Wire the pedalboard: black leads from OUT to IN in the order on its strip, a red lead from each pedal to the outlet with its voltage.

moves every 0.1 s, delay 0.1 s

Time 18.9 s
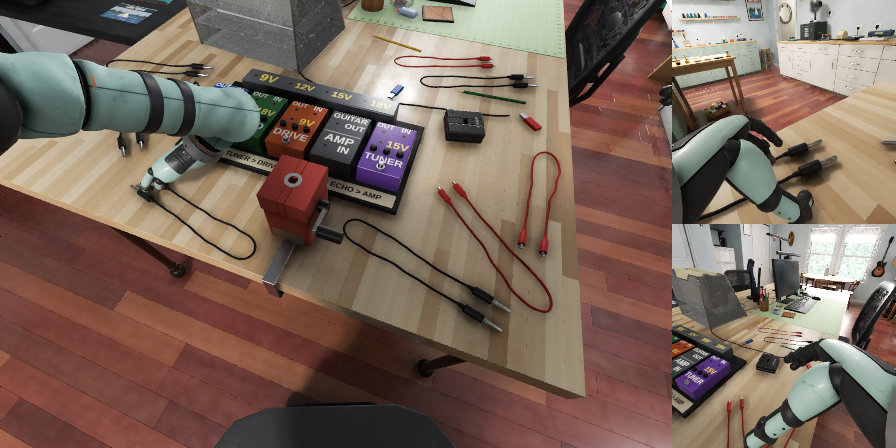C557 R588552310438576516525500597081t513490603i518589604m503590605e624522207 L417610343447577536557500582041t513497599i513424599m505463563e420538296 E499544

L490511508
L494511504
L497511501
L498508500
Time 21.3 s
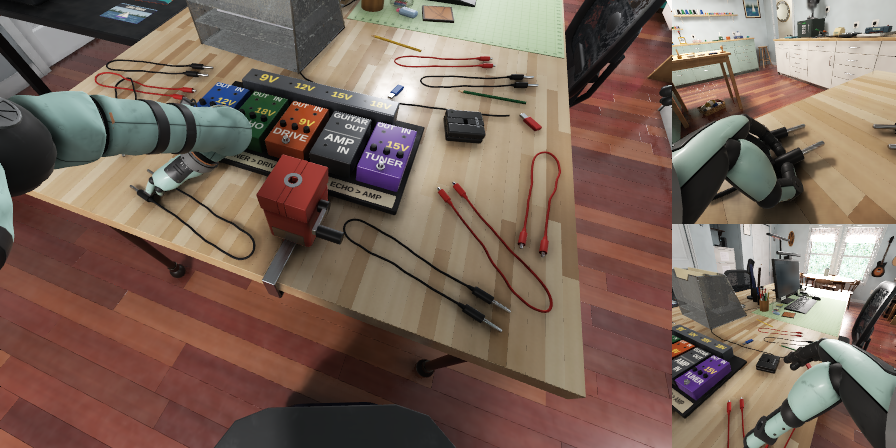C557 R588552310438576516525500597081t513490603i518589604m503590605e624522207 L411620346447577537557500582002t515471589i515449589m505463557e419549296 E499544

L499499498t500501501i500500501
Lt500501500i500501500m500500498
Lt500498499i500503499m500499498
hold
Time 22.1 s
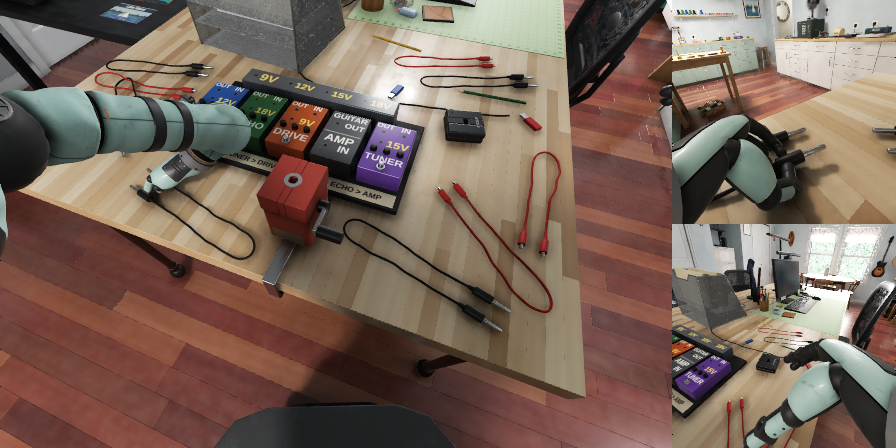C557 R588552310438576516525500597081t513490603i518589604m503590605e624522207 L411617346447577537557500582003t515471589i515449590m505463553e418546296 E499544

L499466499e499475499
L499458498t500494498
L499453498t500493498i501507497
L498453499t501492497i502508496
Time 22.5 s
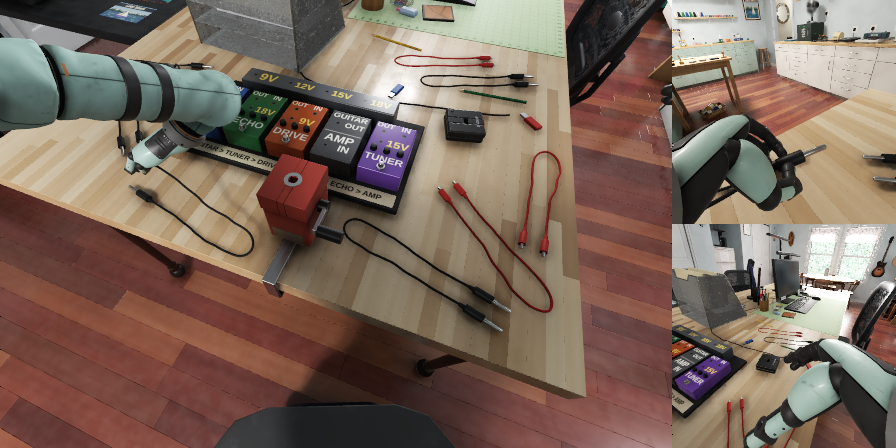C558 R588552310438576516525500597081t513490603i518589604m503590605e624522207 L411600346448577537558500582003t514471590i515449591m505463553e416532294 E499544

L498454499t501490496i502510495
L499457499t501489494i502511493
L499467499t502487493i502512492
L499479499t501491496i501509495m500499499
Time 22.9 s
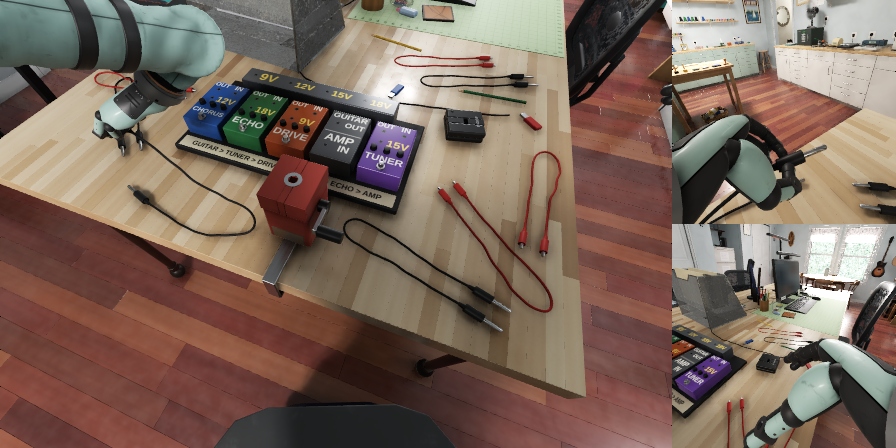C557 R588552310438576516525500597081t513490603i518589604m503590605e624522207 L411583346448577537557499582002t514471590i515450591m505463553e415523292 E499544

L499489500t501494497i501506496
hold
L499499499
Li501506497
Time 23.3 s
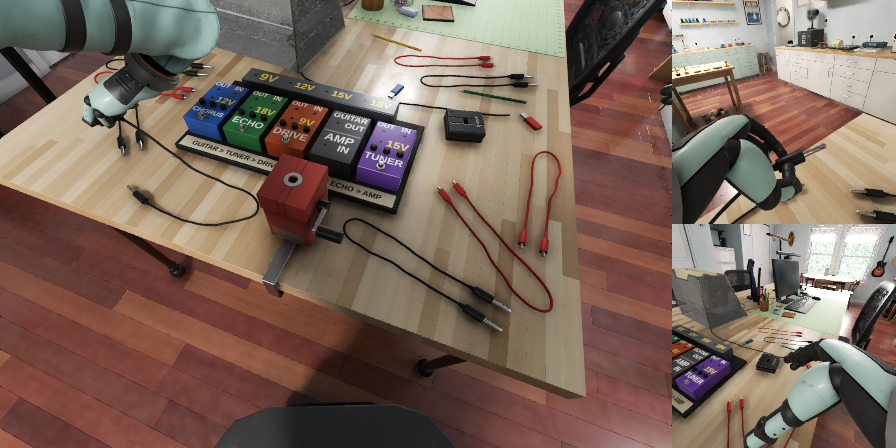C558 R588552310438576516525500597081t513490603i518589604m503590605e624522207 L411580346447577537557500582003t515471590i515449591m505462552e416520291 E499544

hold
hold
L501497501503500499500
L503495503506499498500
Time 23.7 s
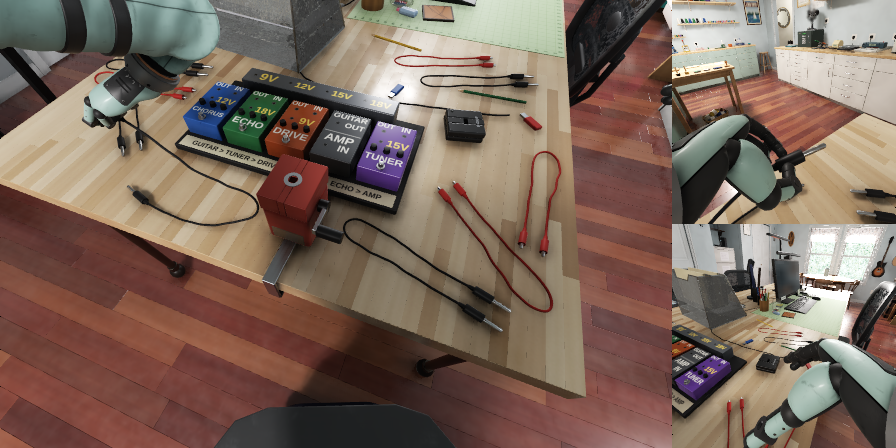C557 R588552310438576516525500597081t513490603i518589604m503590605e624522207 L411580346447576537557499582003t515471590i515449591m505462552e416520291 E499544

L507492506510498495500
L510489510514498493500
L513488514518497491500
L515487516520497488500
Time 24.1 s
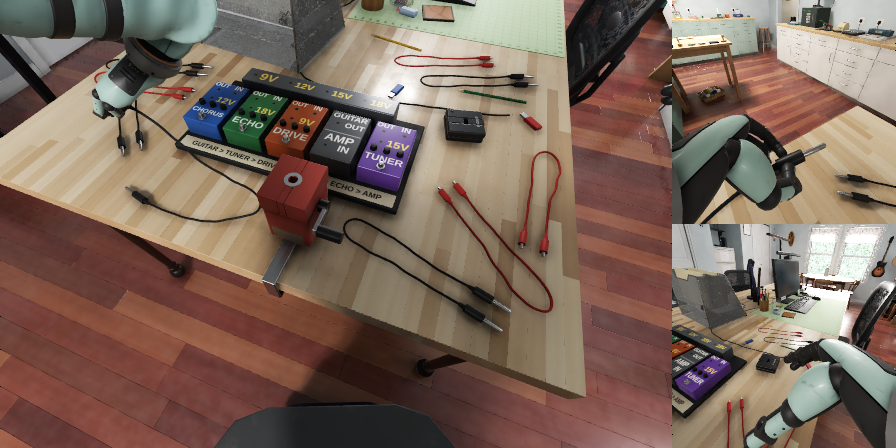C557 R588552310438576516525500597081t513490603i518589604m503590605e624522207 L415576351452573549554480582003t515471590i515449591m505462552e415519290 E499544

L515488517519497485500
L515489517517497483500t501493497i502508496
L515490518516496481500t501491496i502509495
L515492518514495480500t501490495i502511494
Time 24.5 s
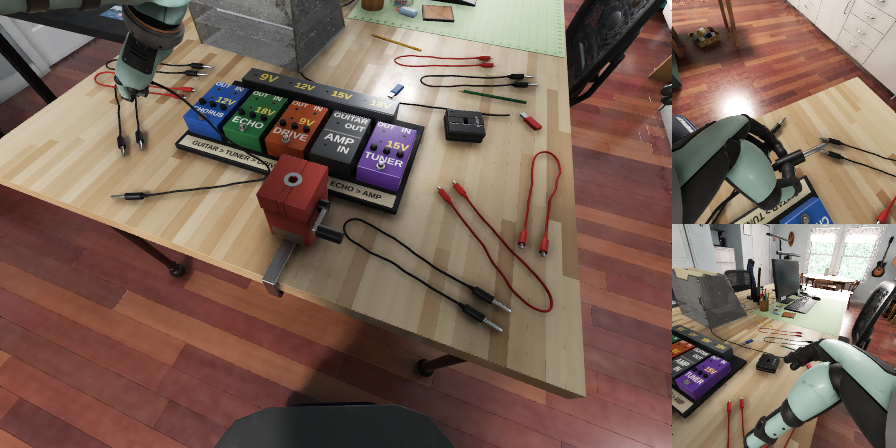C557 R588552310438576516525500597081t513490603i518589604m503590605e624522207 L423571360466567566541447575003t515471590i516449591m505462552e412518289 E499544

L514494517512495478500t501488494i502512493e496503500
L514495517511495477500t501487493i502513492e496506501
L514496516509494477500i503514491e496510502
L513497515507494476500t502485492e496511502
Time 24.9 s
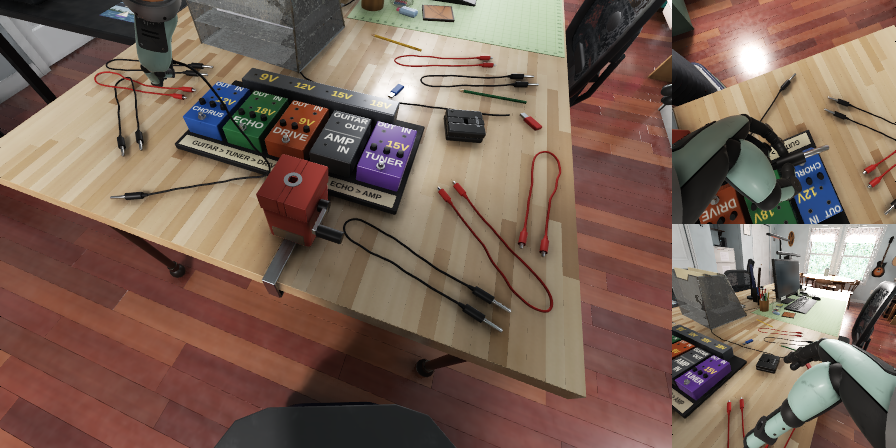C557 R588552310438576516525500597081t513490603i518589604m503590605e624522207 L431569368481563575513426566003t514471590i517450591m505462552e409520288 E499544

L513499515506493476500e498512503
L512500515505492476500e499514504
L512501514505491476500e499513504
L512502513504491476500
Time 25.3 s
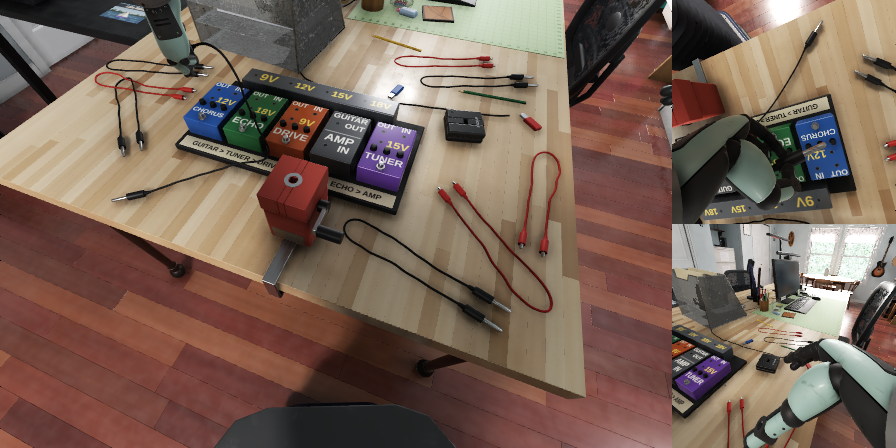C557 R588552310438576516525500597081t513490603i518589604m503590605e624521207 L437569376494561579477422559003t514471590i515450591m505462552e408524289 E499544

L511502513503490477500
L511504512502489477500
L511505511502489477500
L510504511501488477500
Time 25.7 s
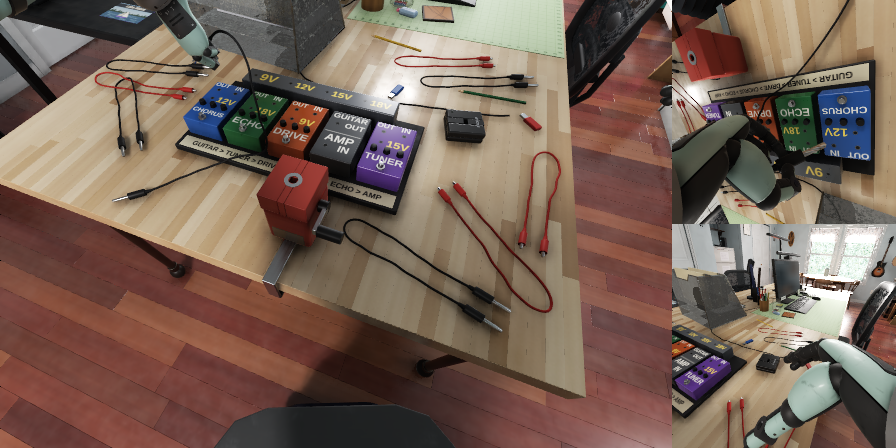C557 R588552310438576516525500597081t513490603i518589604m503590605e624522207 L443571383503559581439437548003t514471590i515450591m505462552e407532291 E499544

L510504511501487477500
L511505511501486478500
L511506511500485478500
L510506510500485478500e501514502
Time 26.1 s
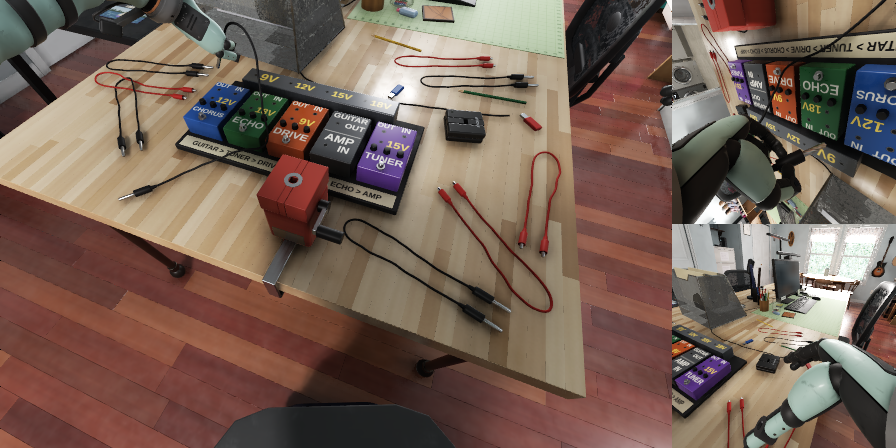C557 R588552310438576516525500597081t513490603i518589604m503590605e624522207 L448574388504557582415459534003t514471590i515450591m505462552e407538291 E499544

L509506509500485479500e500512502
L509506509499485480500
L508507508499486483500
L506505506500489487500
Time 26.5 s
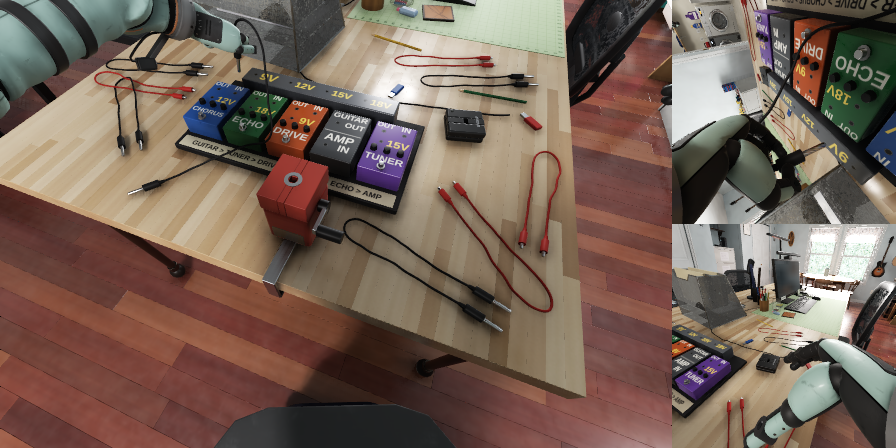C558 R588552310438576516525500597081t513490603i518589604m503590605e624522207 L452577393503558582401488512003t514471590i515450591m505462552e407543292 E499544

L504504502500493492500t503487494i503513492
L502502500500496495500t502492497i502509495
Lt501494498i501507496
L500499499
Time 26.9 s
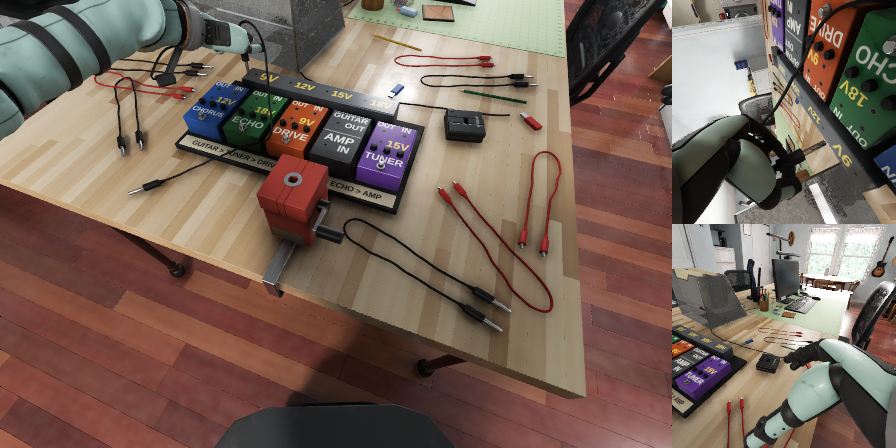C558 R588552310438576516525500597081t513490603i518589604m503590605e624522207 L454579394502558581400500502003t515471590i515450591m505462552e407546292 E499544

Lt501493497i501506498
hold
hold
hold
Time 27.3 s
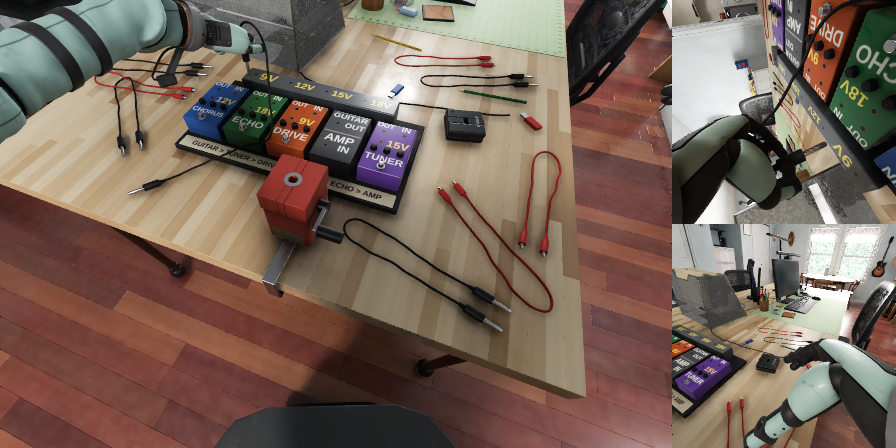C558 R588552310438576516525500597081t513490603i518589604m503590605e624522207 L454579395502558581400500502003t515471590i515450592m505462552e407546292 E499544

hold
L499498497
hold
hold
hold
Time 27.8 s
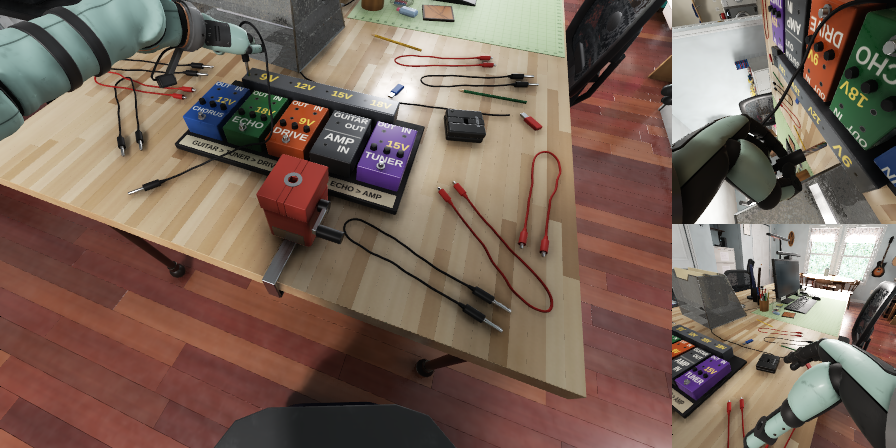C558 R588552310438576516525500597081t513490603i518589604m503590605e624522207 L454579394502558582400500502003t515471590i515450592m505462552e407546292 E499544

L499502498501500499500
L498506497503500499500
L497512495505500499500
L497516495505500498500
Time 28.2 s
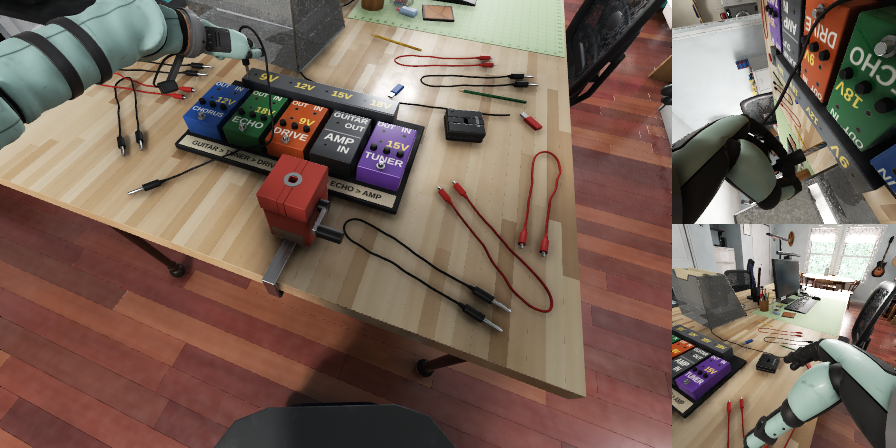C558 R588552310438576516525500597081t513490603i518589604m503590605e624522207 L454581394502555583400500502003t515471590i515450592m505462552e406548291 E499544

L498516496504500498500
L499514497
L499510498
L500505498
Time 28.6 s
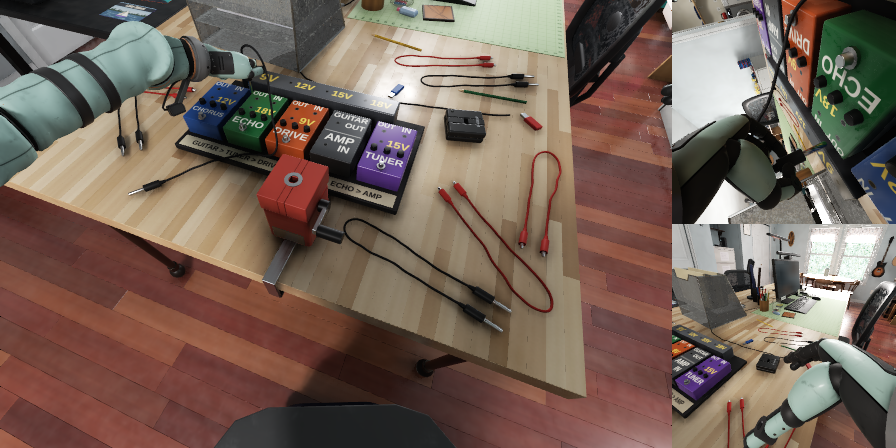C558 R588552310438576516525500597081t513490603i518589604m503590605e624522207 L453589393503552586400502502003t515471590i515450592m505462552e403555290 E499544

L500501498
hold
hold
hold
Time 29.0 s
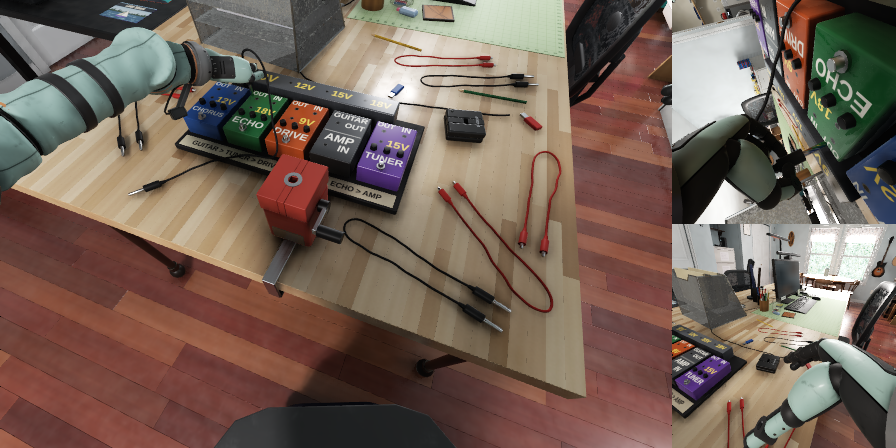C558 R588552310438576516525500597081t513490603i518589604m503590605e624522207 L453590393503552586400502502003t515471590i515450592m505462552e403556289 E499544

L500502500
L501504500500500501500
L501504501
L502502502
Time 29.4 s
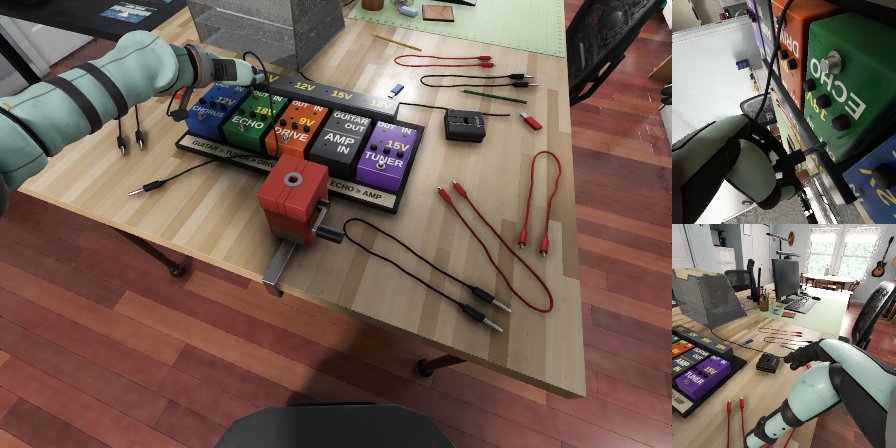C558 R588552310438576516525500597081t513490603i518589604m503590605e624522207 L454592394503552586400501503003t515471590i515450592m505462552e405557290 E499544

L502502502
L502502502
L501502500
L500502498
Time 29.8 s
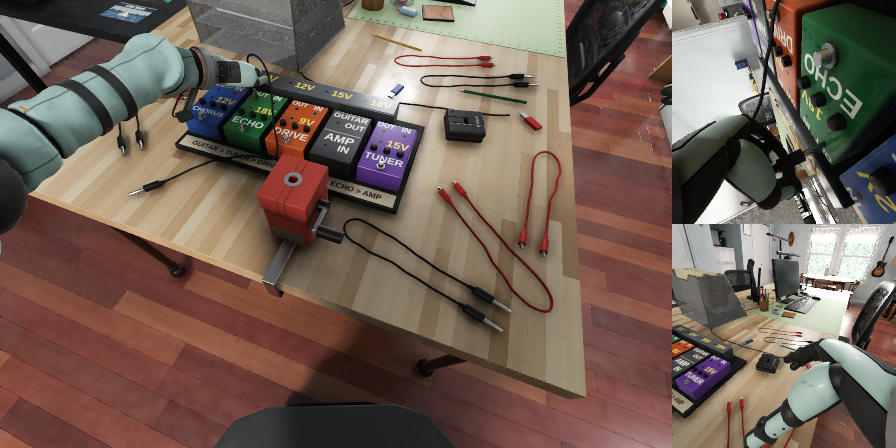C558 R588552310438576516525500597081t513490603i518589604m503590605e624522207 L454593395503552585400501503003t515471590i515450592m505462552e407559291 E499544

L499502497
L499502497
hold
hold
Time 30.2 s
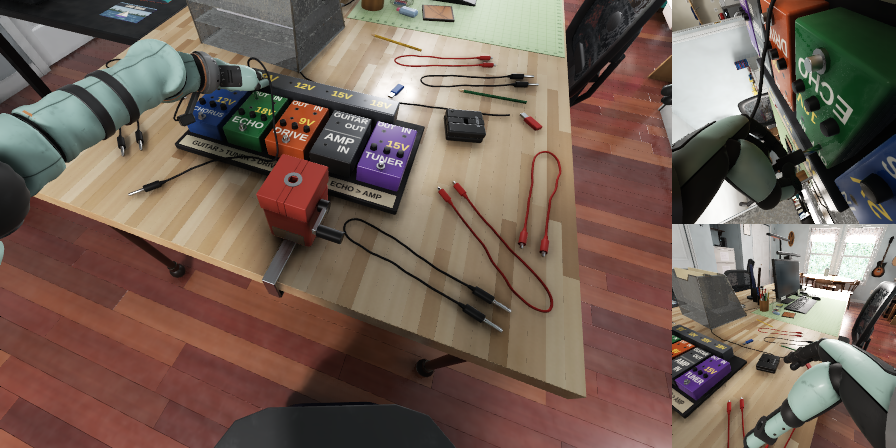C558 R588552310438576516525500597081t513490603i518589604m503590605e624522207 L454595395503552586400501503003t515471590i515450592m505462552e407560291 E499544

hold
L499502498t501489494i502510494m500501501
L499507498t502487493i503512493
L499509499
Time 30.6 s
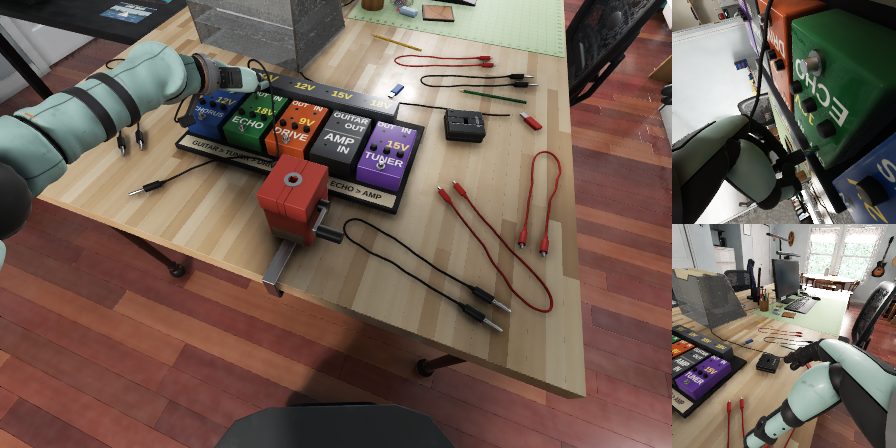C557 R588552310438576516525500597081t513490603i518589604m503590605e624522207 L454597395503552586400501503002t514470590i517449592m505462553e407561291 E499544

L499509499t503485491i501515490e505505501
L498509499t504482489i496516489
L498509500t505479486i497517489m500500499
L498508502t506476482i502519488
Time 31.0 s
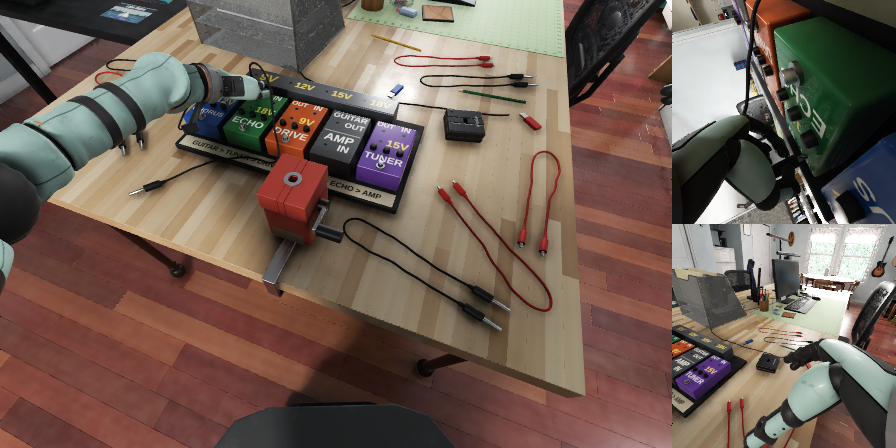C557 R588552310438576517525500597081t513490603i518589604m503590605e624522208 L454600395503552586400501503003t513472591i517451589m505463553e408562291 E499544

L498509502t507474479i504520488
L498510503t508473477i504520489
L502506502t506477482i501510499
L502505502t507476482i501507502
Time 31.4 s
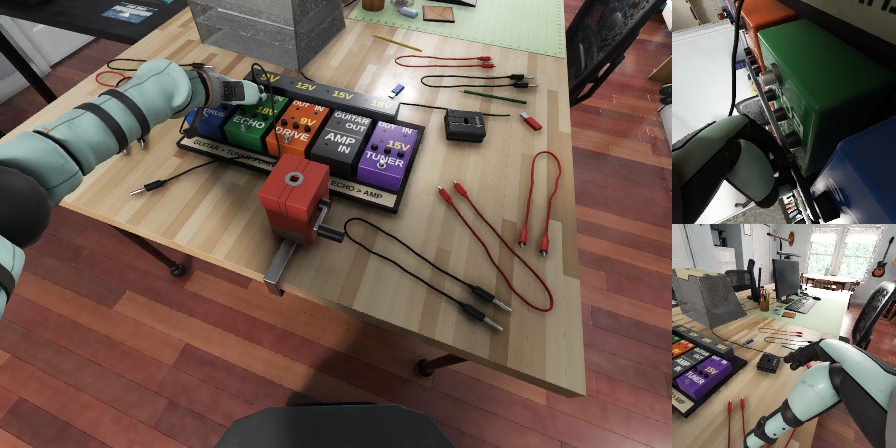C557 R588552310438577516525500597081t513490603i518589604m503590605e625522208 L453603395503552586400501502000t513463588i519469578m505463552e410565291 E499544

L504503501t507476483i500507503
L505501500t509475481i501506500
L505501501t509475480i501507497
Lt510475479i502507494
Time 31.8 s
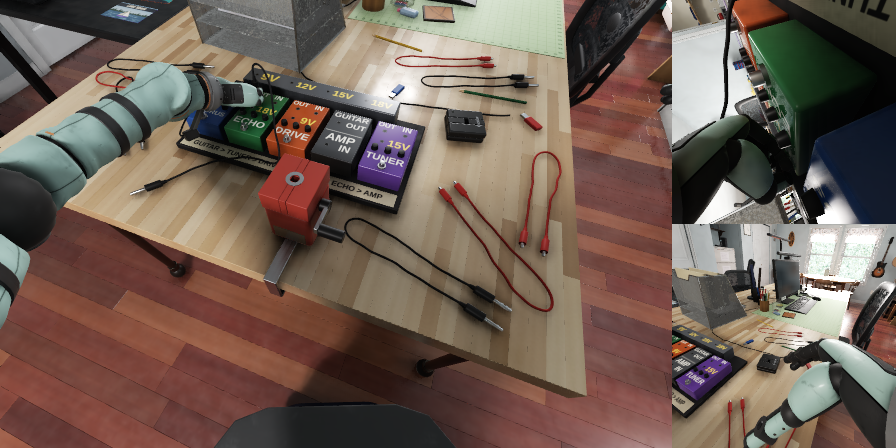C557 R588552310438577517525500597081t513490603i518589604m503590605e625522208 L453604395503552586400502502000t511461590i519471582m505463552e410566291 E499544

Li502508493
Li501505495
L508501501t510477478i500501500
L508505501i499499503
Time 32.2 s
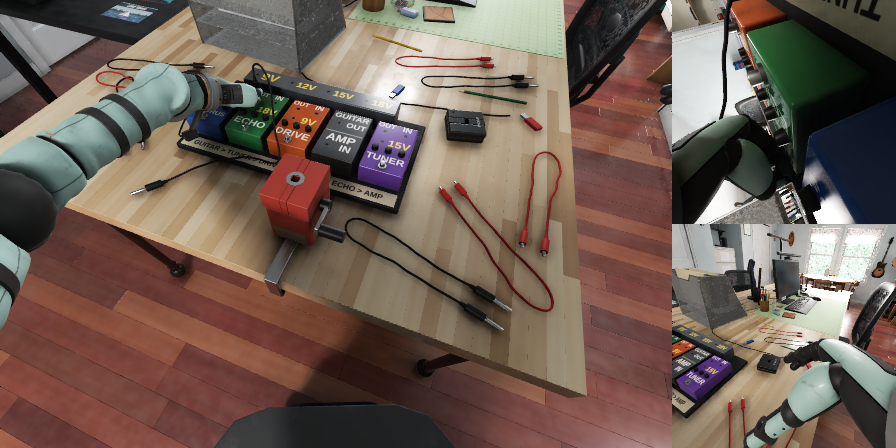C557 R588552310438577517525500597081t513490603i518589604m503590605e625522208 L453604395503551586400502503000t511458590i520478577m505462553e410566291 E499544

L508506501
Li500500501
Li500500499
L502499501500500500500
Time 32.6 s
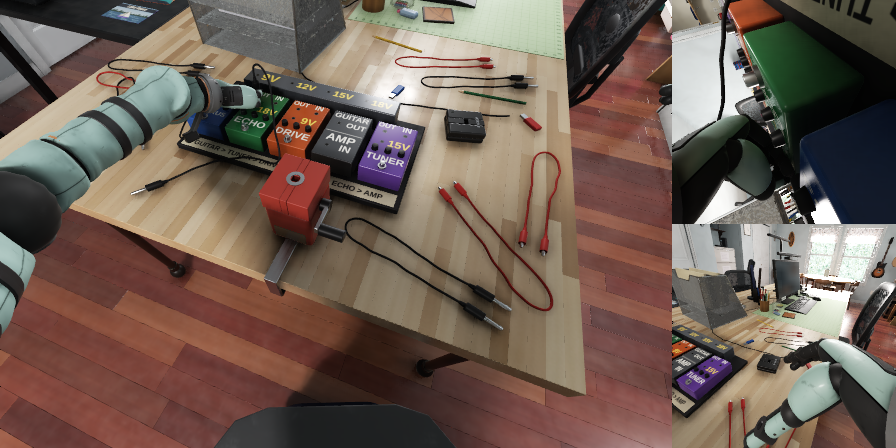C557 R588552311438577517525500597081t513490603i518589604m503590605e625522209 L452605396503551586400502502000t509458590i520478579m505462553e411567291 E499544

hold
Lt511479479i500500501
hold
hold
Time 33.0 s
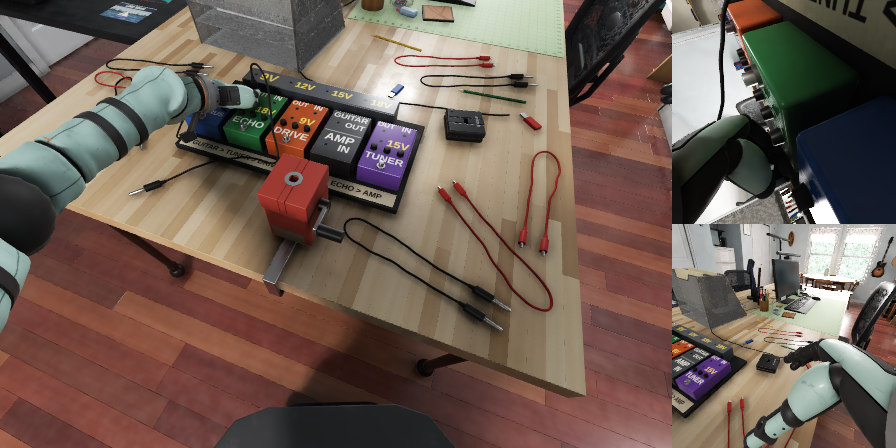C557 R588552310438577517525500597081t513490603i518589604m503590605e625522208 L451604395503550586400502503000t510456590i520478579m505461554e409567290 E499544

Li501500499
hold
hold
Li500500501
hold
hold
Li500500499
hold
hold
Li500500501
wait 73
L504497500
L504495498
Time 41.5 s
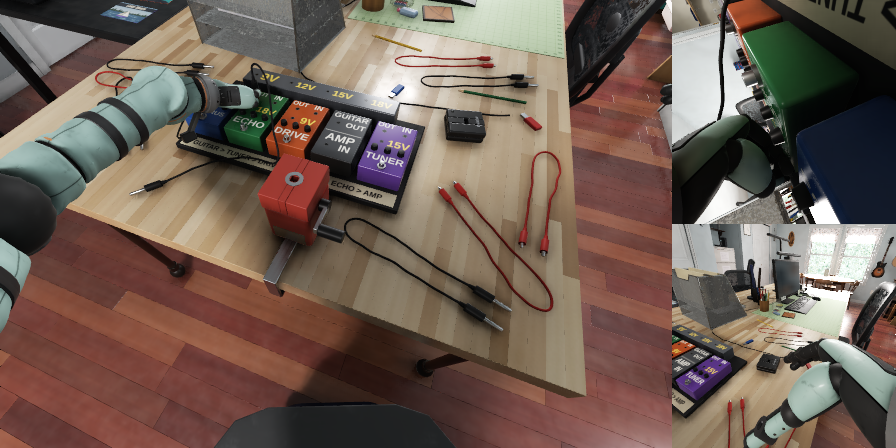C557 R588552310438577516525500597081t513490603i518589604m503590605e624522208 L451604395503550586400502503000t510456590i520478579m505461554e409567290 E499544

L503489496i500500499
L503482492t510480478i500501499
L504474489
L507470487t508484483i500500501
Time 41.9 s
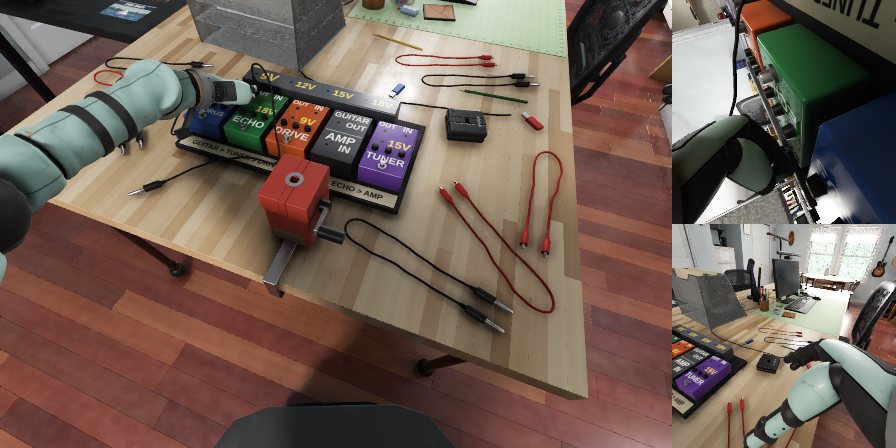C558 R588552310438577516525500597081t513490603i518589604m503590605e625521206 L451600392503551586400502502000t512449585i521478577m505462553e406564288 E499544

L505469488t505496494i498492507m500500502
L505468490499500501500t502513504i496476513m500501506e492470500
L506467492t500528507i494469514m500503507e496468501
L506467491499500500500t502530507i494466514m500501507e498470500
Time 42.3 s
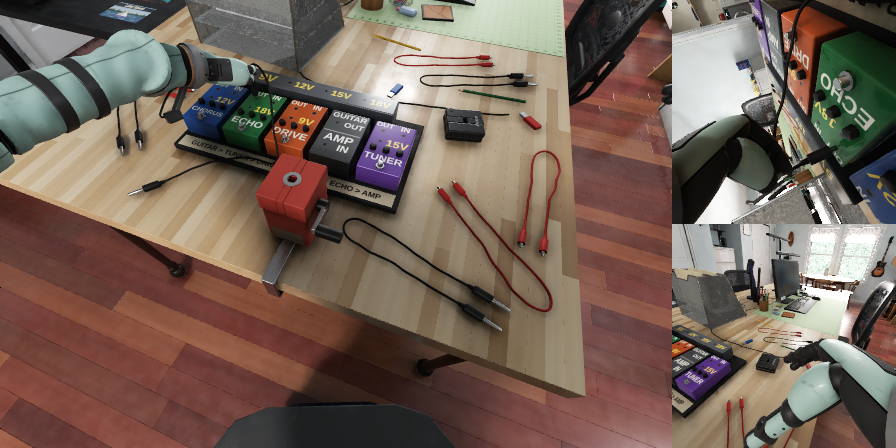C558 R588552310438576516525500597081t513490603i518589604m503590605e624521207 L453587388502551586400501502000t510451585i520474578m505463556e399552287 E499544

L506469486499500500500i496472511m500500504e495471496
L504473481i498487503m500499503
L501481483t501504500m500500502
L499487488t501501499
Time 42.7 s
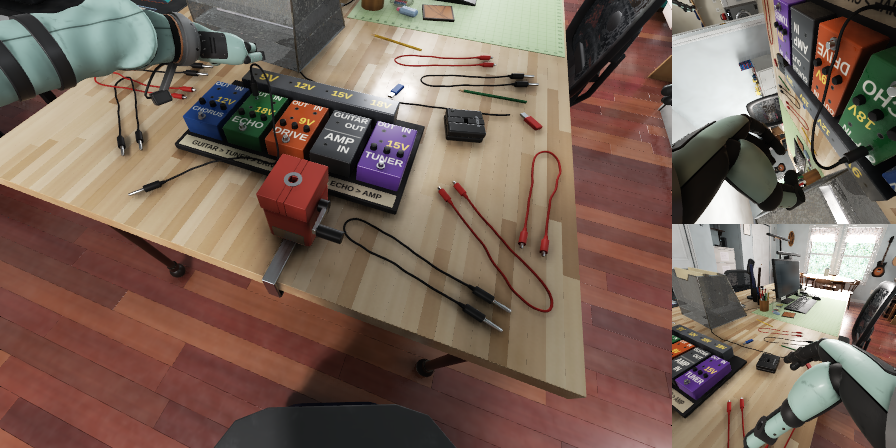C558 R588552310438576516525500597081t513490603i518589604m503590605e624522207 L455575383502552586400501502013t513478591i515443591m505463562e395539285 E499544

L499494493
hold
hold
hold
L500500503
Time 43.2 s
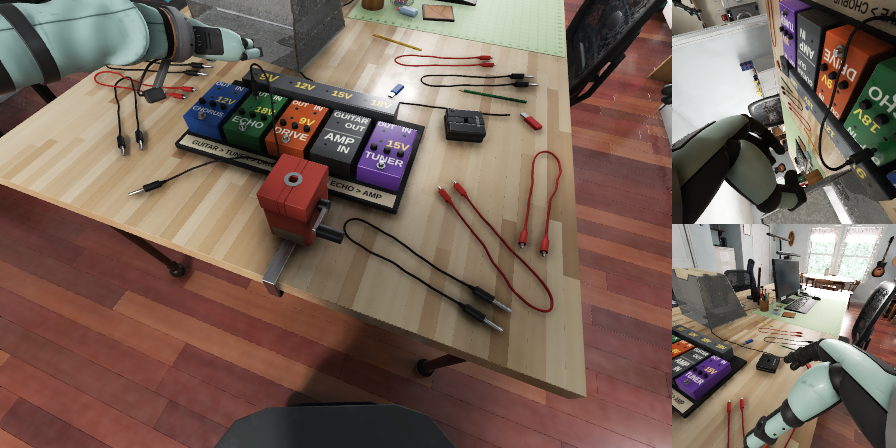C558 R588552310438576516525500597081t513490603i518589604m503590605e624522207 L455573380502552585400501502013t514479590i514442591m505464562e394535283 E499544

L500502509
L500506517
L501510522500500501500
L500515519
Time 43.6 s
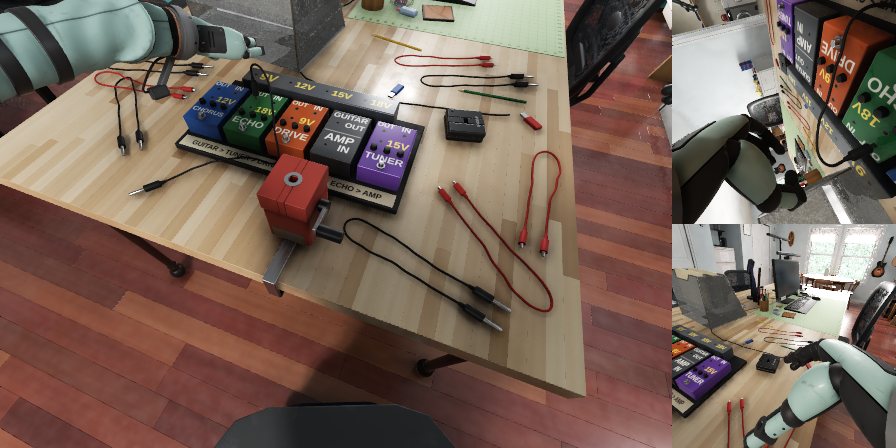C557 R588552310438576516525500597081t513490603i518589604m503590605e624522207 L456575385502552585400501502013t514479590i514442591m505464562e397540286 E499544

L500519512
L500523505
L499524501
L498524501
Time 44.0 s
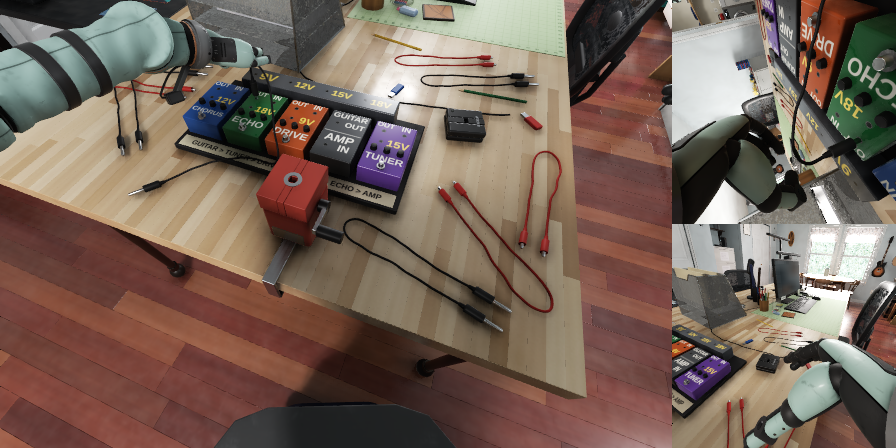C558 R588552310438576516526500597081t513490603i518589604m503590605e624522207 L456584391502552585400500502013t514479590i514442591m505464562e402549290 E499544

L499522502e509517503
L500517504e512513504
L500512505
L500508505
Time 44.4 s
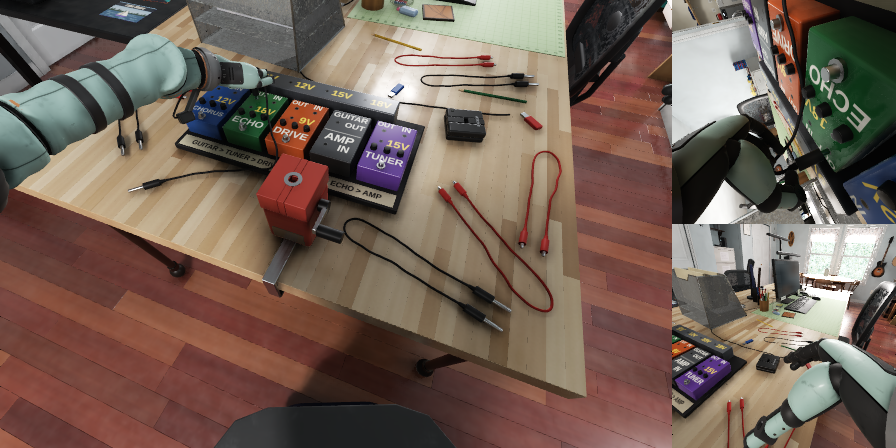C558 R588552310438576516525500597081t513490603i518589604m503590605e624522207 L456594394502552585400500502014t514479590i514442591m505464562e407558291 E499544

L499506505
L499504504i500499500
L500502502
hold
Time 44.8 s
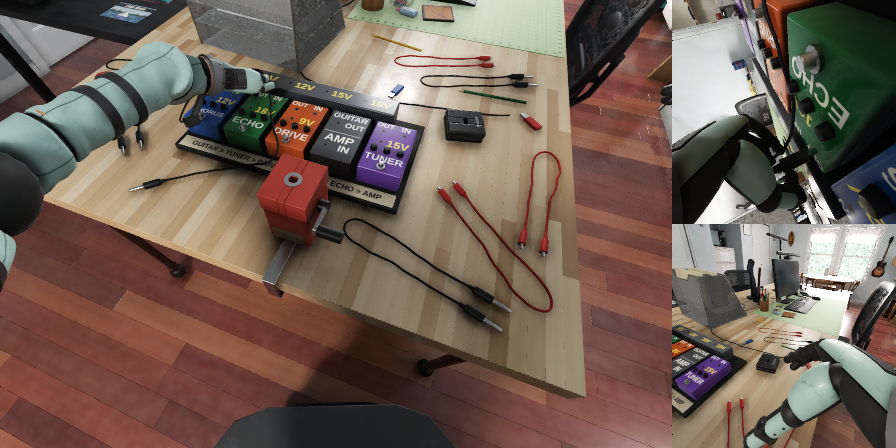C557 R588552310438576516525500597081t513490603i518589604m503590605e624522207 L456597396502552585400500502014t514479590i514442591m505464562e410561292 E499544

L499499500i500499501
Lt500497500i500502501
Lt501495500i501504500
Li501505500
